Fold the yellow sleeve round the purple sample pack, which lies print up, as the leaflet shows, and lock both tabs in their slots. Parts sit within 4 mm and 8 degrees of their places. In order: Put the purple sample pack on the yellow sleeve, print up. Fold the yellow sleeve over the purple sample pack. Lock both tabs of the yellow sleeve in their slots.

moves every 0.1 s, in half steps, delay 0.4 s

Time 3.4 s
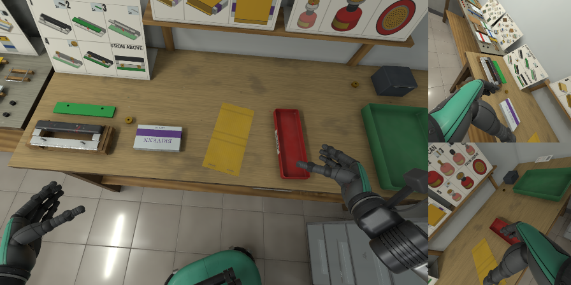C567 R568609286440547565580538546096t515488623i521606624m504606625r487607622l472604602e631599183 L424614261557530577581466453096t515512623i521394624m504394625r487393622l472396602e397661169

hold
R501494498 L501492498
R501480496e502484499 L501478496e508486502
R501462496502500501500e507464498 L501462496502500501500e515470500
R503446495e510450501 L503446495e518456496
R502440494e510450509 L503442495e516450502
R501446498e510452511 L501446498e516452502
R499452502500500500500e508454510 L499452502e515454500
R499460502e509456506 L499460504e514458493
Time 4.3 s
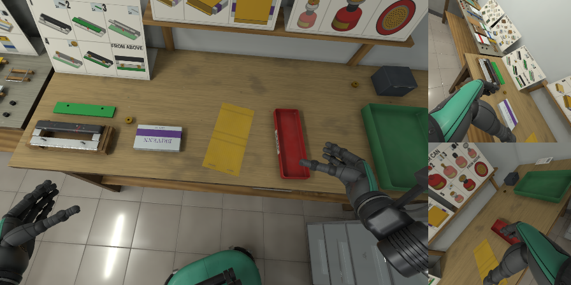C567 R568601285440546565580538547096t515488623i521606624m504606625r487607622l472604602e632594183 L425605260557529577581466452096t515512623i521394624m504394625r487393622l472396602e399656169

R500456500e508458508 L500458500e514458493
R500458500e508458510 L500460500e516458494
R500458500e508458510 L500458500e516458496
R499460502e508460510 L499460502e516458496
R499460502e507462512 L499460502e517460498
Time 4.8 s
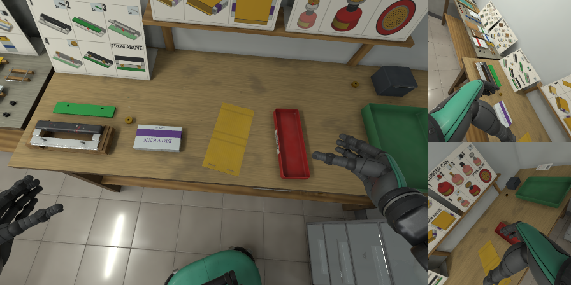C567 R568590285440546565580538547096t515488623i521606624m504606625r487607622l472604602e634582185 L425594260557529577581466453096t515512623i521394624m504394625r487393622l472396602e403644169

R499466504e505462512 L501466504e521464499
R499478504498500499500e504466509 L501480504498500499500e521476497
Le517492498
L498502501
hold
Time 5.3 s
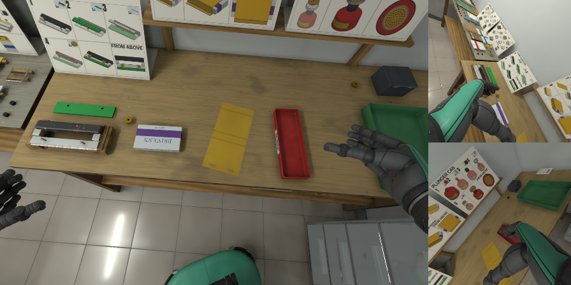C567 R568579286440547565580538547096t515488623i521606624m504606625r487607622l472604602e636572188 L425584261557529577581466453096t515512623i521394624m504394625r487393622l472396602e407634168

hold
hold
R501498498
B502502497
B507506490
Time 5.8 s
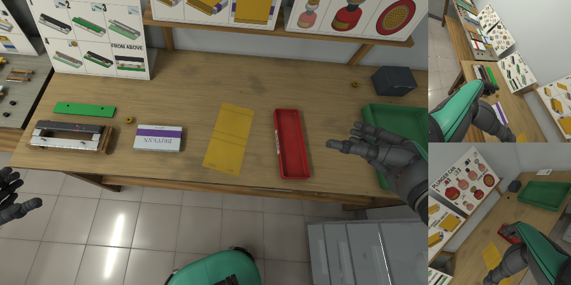C567 R568579286440547564580538546096t515488623i521606624m504606625r487607622l472604602e636570188 L424584261557529577581465453096t515512623i521394624m504394625r487393622l472396602e409633168

R498498501 B514513479
B521519469
B528524460
B534528452
B539533445
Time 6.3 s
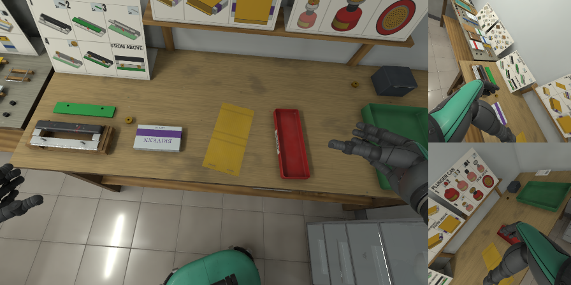C567 R569579285442547566581538544096t515488623i521606624m504606625r487607622l472604602e634570187 L425583264559529575580466451096t515512623i521394624m504394625r487393622l472396602e407633173

B543536439
B546538435
B548539432
B549539432
B548538434
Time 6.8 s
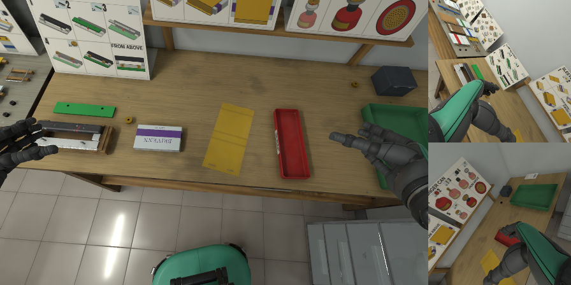C567 R572579287455547576588538528096t515488623i521606624m504606625r487607622l472604602e620570179 L427584294572529563569466436096t515512623i521394624m504394625r487393622l472396602e393633203

B545537437
B541535441
B537531447
B532527455
B525522464
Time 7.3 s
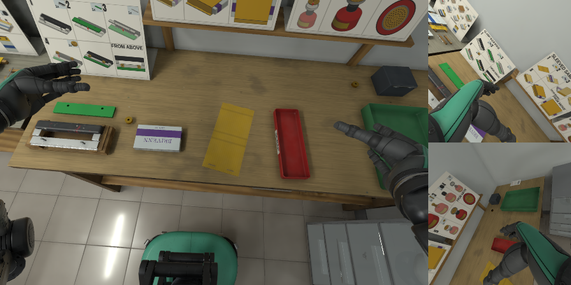C567 R576579289474547584592538507096t515488623i521606624m504606625r487607622l472604602e598570172 L437584329585529544553465422096t515512623i521394624m504394625r487393622l472396602e383633247

B518516473
B511510483
hold
hold
hold
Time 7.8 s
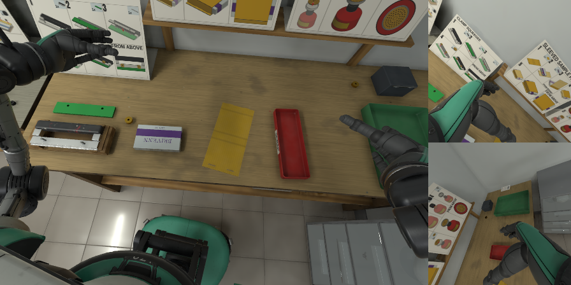C567 R579579290485548587592538495096t515488623i521606624m504606625r487607622l472604602e584570170 L445584347590529533542465416096t515512623i521394624m504394625r487393622l472396602e382633276

hold
hold
hold
Lt500502500i500497499m500499500
Lt500509496i500490495m500494497r500497499l500499499
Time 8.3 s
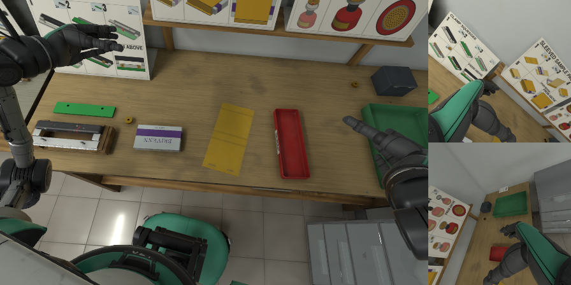C567 R580579289486547587592538494096t515488623i521606624m504606625r487607622l472604602e583570170 L447584347590529532541466416096t515512623i521394624m504394625r487393622l472396602e382633279

Lt500516491i500483489m500487492r500492495l499494496
Lt503520487i500480485m500480486r500482488l498487490
Lt500516488i500485487m500485489r500480486l498484486
Lt501510491i500491491m500491492r500486489l498485485
Lt498504496m500494495r500493494
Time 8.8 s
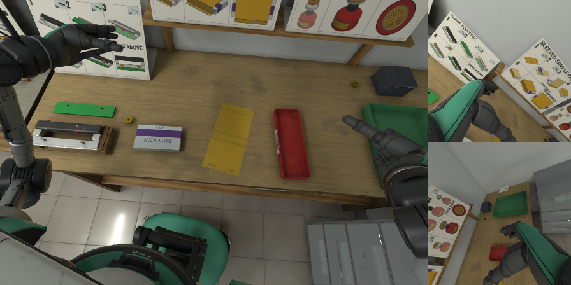C567 R580579289486547587592538494096t515488623i521606624m504606625r487607622l472604602e583570170 L447584347590529532541466416096t515524617i521383618m504385620r487388619l472393601e382633279

Lr500497497l499494493
Lt498500499
Lt500500499l499497497
L504502499501504504500
L513506497502508509500
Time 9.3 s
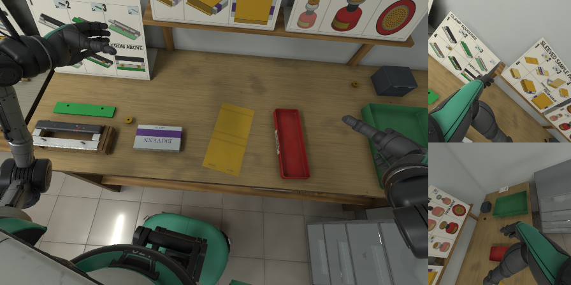C567 R580579289486547587592538494096t515488623i521606624m504606625r487607622l472604602e583570170 L447584348590529532542466416096t515536607i521371607m504370609r487370605l470378587e382633279

L522512493503514513500l500499499
L529518491504520518500
L536522489504524524500e508494508
L543528486505530528500e511492513
L548532482508536533500e511490513
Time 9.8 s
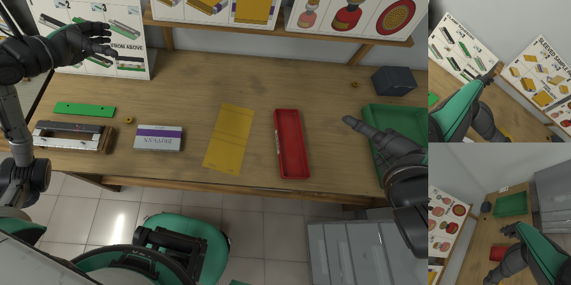C567 R580579289486547587592538494096t515488623i521606624m504606625r487607622l472604602e583570170 L449585347590534528539469413096t515536606i521370607m504369608r487369605l469375583e382633279

L551540478509544536500e509490515
L552542474511548538500
L551550470512554540500
L550550466514560543500
L549554463515564543500
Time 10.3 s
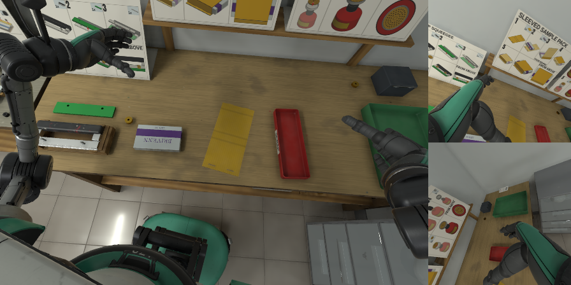C567 R580579289486547587592538494096t515488623i521606624m504606625r487607622l472604602e583570170 L460593342584555506519481404096t515536606i521370607m504369608r487369605l469375583e384630282

L544558460517570544500
L537562460520574542500e510478517
L531562461518580542500e509474519
L523564461518582540500e509472519
L516564461517586538500e512472518
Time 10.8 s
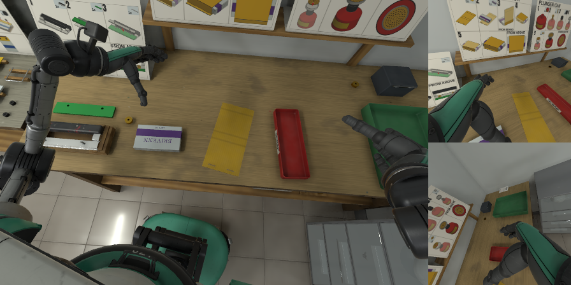C567 R580579289486547587592538494096t515488623i521606624m504606625r487607622l472604602e583570170 L471608332553582477471492404096t515536606i521370607m504369608r487369605l469375583e387626287

L507562465516588533500e510472517
L502560469515590529500e510470517
L494560476512592526500e508472517
L489556480509592521500e509470515
L483552485506590516500e509470515
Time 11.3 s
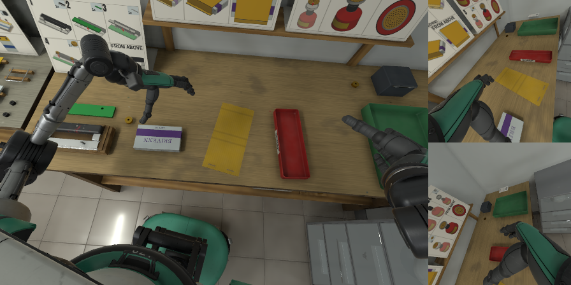C567 R580579289486547587592538494096t515488623i521606624m504606625r487607622l472604602e583570170 L475624322502596471417486445096t515536606i521370607m504369608r487369605l469375583e390619291

L480550489503588513500e507468512
L477548494500586508500e507470512
L476542498497584505500e507468512
L472540503494580500500e505470512
L472536505492574498500e506470510
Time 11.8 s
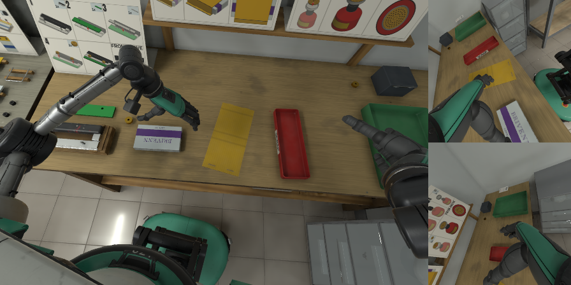C567 R580579289486547587592538494096t515488623i521606624m504606625r487607622l472604602e583570170 L471639318470595491406472517096t515536606i521370607m504369608r487369605l469375583e392612295

L471534507491568496500e504470507
L471530509489564493500e504470507
L470526511488560491500e506472508
L470522511487554488500e503476505
L472518511487548488500e505474505
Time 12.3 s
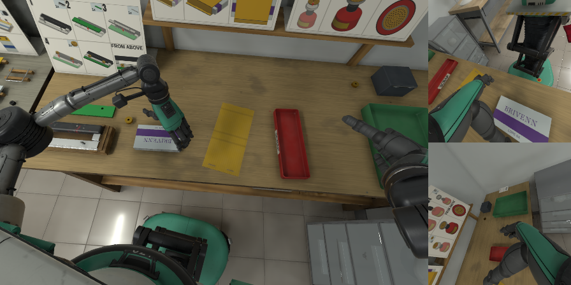C567 R580579289486547587592538494096t515488623i521606624m504606625r487607622l472604602e583570170 L464649319470595508438474574096t515536606i521370607m504369608r487369605l469375583e394604298

L472516511487544488500e503476503
L474514512487538486500e501480502
L477510510489534487500e501482502
L479508511491528487500e499484502
L483506510492524490500e503484503
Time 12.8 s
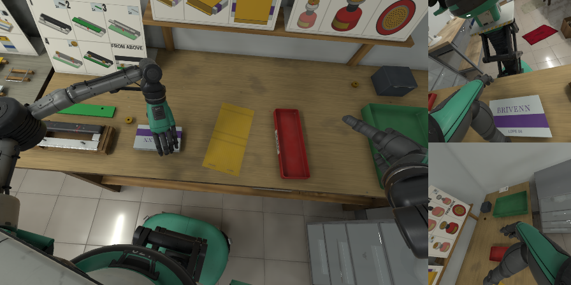C567 R580579289486547587592538494096t515488623i521606624m504606625r487607622l472604602e583570170 L457655322485599508479489597096t515536606i521370607m504369608r487369605l469375583e395598299

L485504509492520490500e500486500
L488504507494518492500e502490501
L488500505496512493500e498492499
L491502502497508495500e501494502
hold
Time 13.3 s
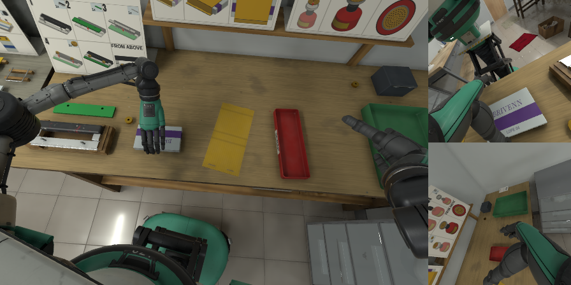C567 R580579289486547587592538494096t515488623i521606624m504606625r487607622l472604602e583570170 L453657324497600502500498600096t515536606i521370607m504369608r487369605l469375583e395594299

L498500501498502499500
L499498502
hold
hold
L507534498502502501500t500495505i500505505m500506505r500505505l502504505
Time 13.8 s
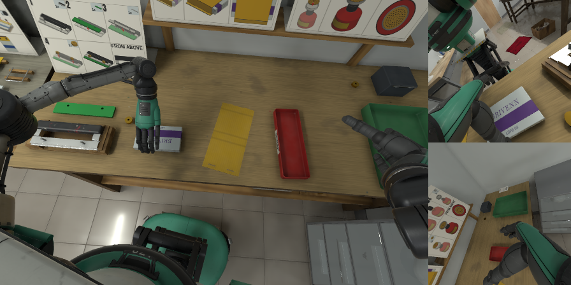C567 R580579289486547587592538494096t515488623i521606624m504606625r487607622l472604602e583570170 L452658324500600500506500600096t515536606i521370607m504369608r487369605l469375583e395592299

L511566497
L509576496t500496504r500506505l501504505
L504556501t500497503i500505504m500505504r500507505l501505505
L500534500i500505504m500505504r500507505l501505505
L500518500t500497502i500505504m500505504r500506504l501504504
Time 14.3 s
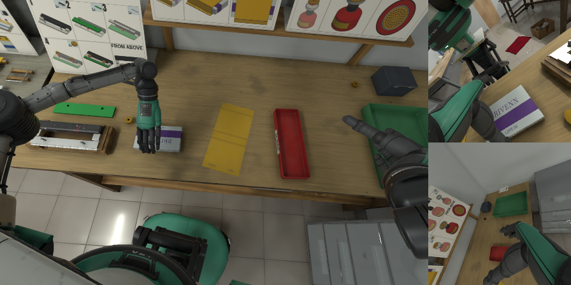C567 R580579289486547587592538494096t515488623i521606624m504606625r487607622l472604602e583570170 L453664324500600500507500600096t515533610i521374610m504374612r487373608l470378587e397595300

L500506500t500497502i500505504m500505504r500505504l501503503
Lt500497502i500505504m500505504r500505503l500504504
Lt500497502i500506504m500505504r500505503l500505504
Lt500497502i500507504m500506503r500506503l500505504
Lt500496503i500507504m500506504r500505503l500505504
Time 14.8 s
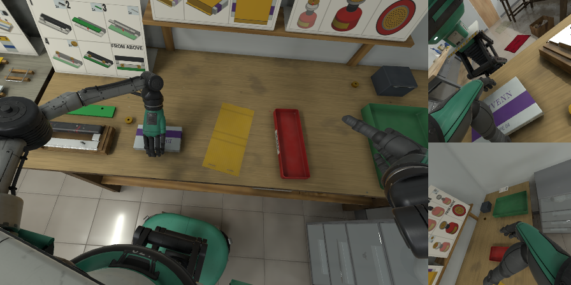C567 R580579289486547587592538494096t515488623i521606624m504606625r487607622l472604602e583570170 L454672324500600500507500600096t515528614i521381617m504381618r487383616l472384594e399600300

Lt500495503i500506503m500506503r500504503l500505504
Lt500495503i500505503m500505503r500504502
Lt500495503i500505503m500506502r500505502l500506504
Lt500495502i500505502m500506501r500505501l500506503
Lt500493503i500505501m500506500r500504501
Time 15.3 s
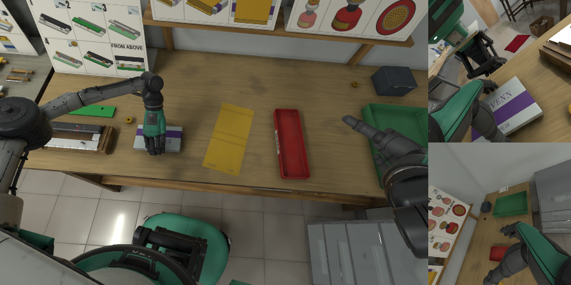C567 R580579289486547587592538494096t515488623i521606624m504606625r487607622l472604602e583570170 L454672324500600500507500600096t515522618i521391622m504390624r488390620l472392600e398600300

Ri499500500m500491500r500498500 Lt500494503i500499500m500505500r500506500l500501501
Ri497500500m500470494r500475500l501490505 Li500497499m500505500r500505500l500498499
Ri495500500m501447474r501445484l504460505 Lt500496502m500501500r500505500
Ri495500500m502449453r502441459l507438484 Lt500495501r500505500l501500500
Rm502470457r502461446l506448457 Lt500498500m500501500r500502500l500501501
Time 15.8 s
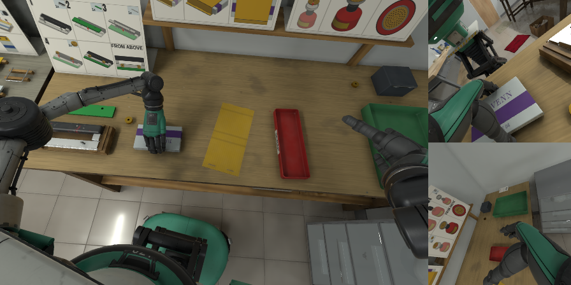C567 R580579289486547587592538494096t515488623i521606624m504604625r487606622l472604602e583570170 L454672324500600500507500600096t515514622i521396624m504398625r488397622l472399604e398600300

Rr501487462l503475456 Lt500496501i500502500m500502500l500504502
Rr501498484l500497473 Ll500504502
Rm500499498r501500496l500500493 Lt500493502i500505502m500505500l500505503
Rl501500498 Lt500492502
Rl501500498 Lt500484504i500508503m500507501r500503501
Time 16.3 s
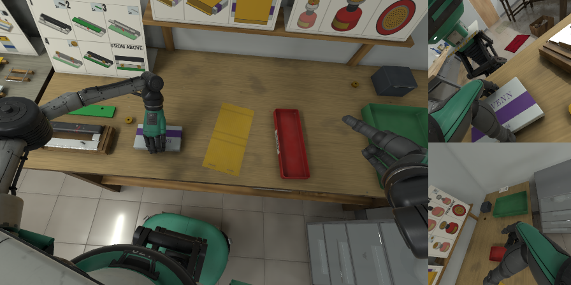C567 R580579289486547587592538494072t515488623i515605624m506544577r489540571l479538570e583570170 L454672324500600500507500600096t515512623i521394624m504399625r488401621l472399604e398600300

R497502505502498499500t500505502i500490502l500501497 L501490498t500476505i500511503m500509501r500504501e499488502
R490508516505492497500t500510501i500484500 L505472497t500475504m500510500
R482516528508484494500t500511501i500484497 L509456496501494498500m500509500
R477524539510480492500t500511500i500488491 L516452496501484498500m500509500
R474530545513478491500t500510495i501489483 L518462494500474500500t500487501i500506501m500505500l500501500
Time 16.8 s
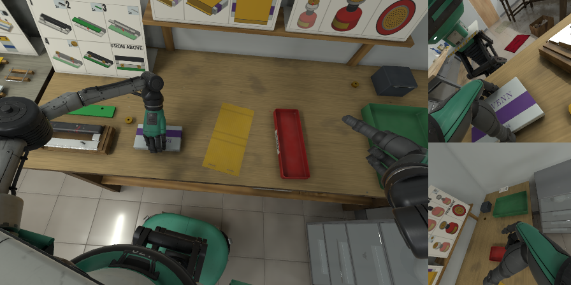C567 R579579289486547587592538495070t515489623i515603624m506543575r490540567l479539561e583570170 L454672324500600500507500600096t515511624i521398625m504401625r488401622l472405607e398599300

R471536548513478489500t500512489i501490487 L518472494500464500500t500493499i500505500m500504499r500501500
R471542548514478487500t500512483i500497492 L518482494498460499500t500519497i500489497m500501500r500500499l500502501
R470546550514478485500t500510486i500498498 L516486496499458498500t500518497i500492497m500505500r500503499l500505501e477494494
R478536538509484488500t500506498i501494498m500500499r500500499 L511490497501470498500t500514498i500495498r500504500l499505501
R489518518t499498501i500499500m500500499 L504494499501484498500i500502499m500505500r500505500l500505500
